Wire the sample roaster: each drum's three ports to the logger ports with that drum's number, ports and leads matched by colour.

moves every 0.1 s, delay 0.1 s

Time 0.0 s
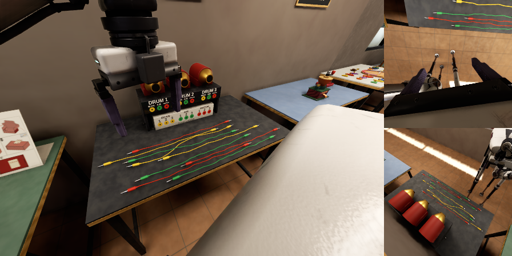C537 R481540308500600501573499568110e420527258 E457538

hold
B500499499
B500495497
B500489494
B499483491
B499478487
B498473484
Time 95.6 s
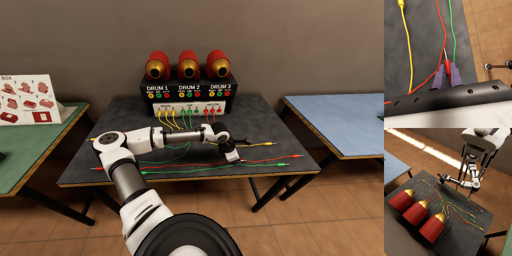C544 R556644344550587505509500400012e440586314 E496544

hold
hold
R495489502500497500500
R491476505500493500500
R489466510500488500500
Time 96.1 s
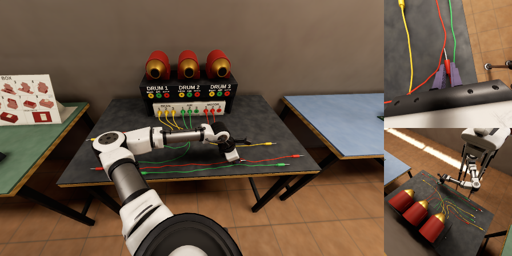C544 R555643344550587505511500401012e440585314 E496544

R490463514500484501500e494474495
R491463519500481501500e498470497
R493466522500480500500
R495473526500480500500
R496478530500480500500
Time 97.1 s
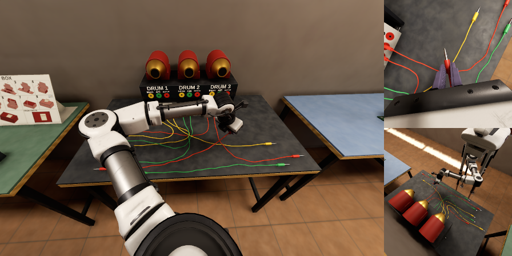C544 R549617370536587534569500427012e443566316 E496544

R500501544500479500500
R500502543501479500500
R500505542501480501500e525497515
R499507540501480501500e527498515
R499510537500480500500e526502514
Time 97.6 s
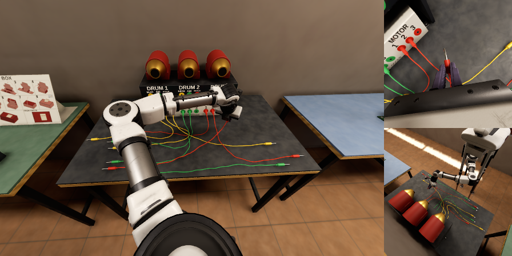C544 R548618392522587545590500457012e455564324 E496544

R498516533500480500500e525506513
R497521529501480500500e524508512
R497527524501481501500e525511512
R497530519500482501500
R498527517500486500500
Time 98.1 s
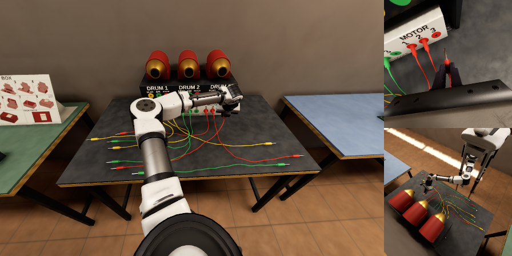C544 R547627408504587550600500491012e469567331 E496544

R498519517501490500500
R498509515
R499503512500499500500
R499500509
R500499507
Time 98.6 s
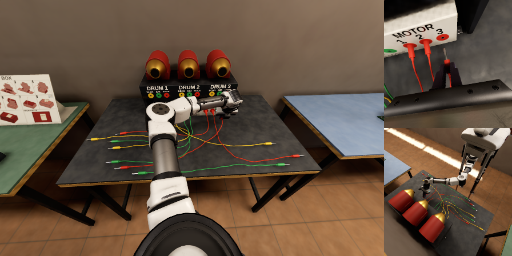C544 R546635416497587550600500507012e476573334 E496544

R500500504
R500500502
R500500501
hold
hold
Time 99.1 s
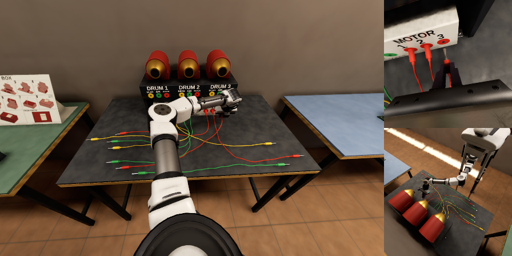C544 R546635419497587550600500506012e477573334 E496544

hold
R500500504
R500500508
R500500510e506498501
R500499510
R500499511
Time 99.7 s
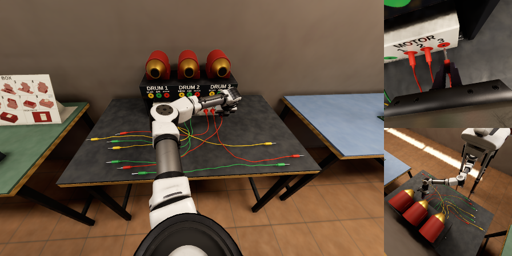C544 R546635421497587550600500506012e479574335 E496544

R500500511
R499500514
R499500516
R499499519501501500500
R500499519
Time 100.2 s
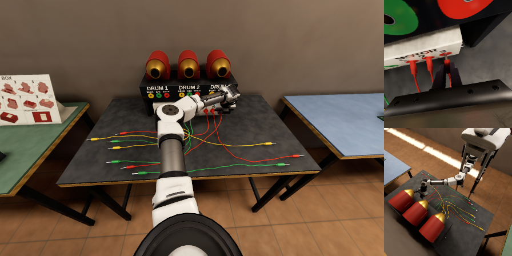C544 R546635427497587549600500507012e483575336 E496544

R500498518
hold
R500498504
R500499499
hold
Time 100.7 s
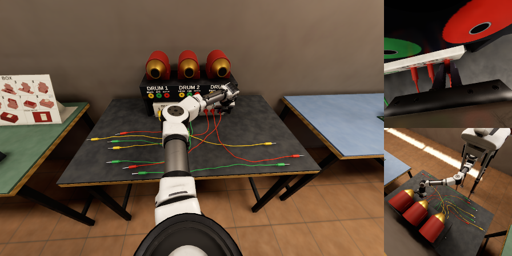C544 R545635431496588548600501506012e486576336 E496544

R501499499
hold
hold
R501499499500500500515
hold
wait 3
